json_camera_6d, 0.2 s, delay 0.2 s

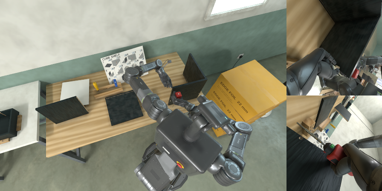R 256 -17 1220, -19 -84 50, -98 17 -8, 0, tips 16 38 119, 21 52 122, 5 44 120, -12 47 120, -28 62 109. L 227 -69 1235, 26 84 -48, -49 -31 -81, 7, tips 16 -31 125, 15 -63 126, 7 -43 74, -10 -40 66, -21 -39 60. Base. Camera 2033, -2 -51 -86
{"right": {"position": [0.256, -0.017, 1.220], "rotation": [0.017, 0.509, 0.861, -0.981, 0.175, -0.083], "gripper": 0.000, "thumb": [0.016, 0.038, 0.119], "index": [0.021, 0.052, 0.122], "middle": [0.005, 0.044, 0.120], "ring": [-0.012, 0.047, 0.120], "little": [-0.028, 0.062, 0.109]}, "left": {"position": [0.227, -0.069, 1.235], "rotation": [0.831, -0.448, -0.330, -0.491, -0.312, -0.813], "gripper": 0.007, "thumb": [0.016, -0.031, 0.125], "index": [0.015, -0.063, 0.126], "middle": [0.007, -0.043, 0.074], "ring": [-0.010, -0.040, 0.066], "little": [-0.021, -0.039, 0.060]}, "base": [0.000, 0.000, 0.000]}

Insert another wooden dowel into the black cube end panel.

{"right": {"position": [0.256, -0.017, 1.219], "rotation": [0.018, 0.512, 0.859, -0.981, 0.175, -0.083], "gripper": 0.000, "thumb": [0.015, 0.065, 0.107], "index": [0.019, 0.032, 0.113], "middle": [0.005, 0.043, 0.119], "ring": [-0.012, 0.045, 0.119], "little": [-0.027, 0.061, 0.109]}, "left": {"position": [0.221, -0.083, 1.245], "rotation": [0.831, -0.445, -0.335, -0.491, -0.304, -0.816], "gripper": 0.007, "thumb": [0.016, -0.031, 0.125], "index": [0.015, -0.063, 0.126], "middle": [0.007, -0.043, 0.074], "ring": [-0.010, -0.040, 0.066], "little": [-0.021, -0.039, 0.060]}, "base": [0.000, 0.000, 0.000]}
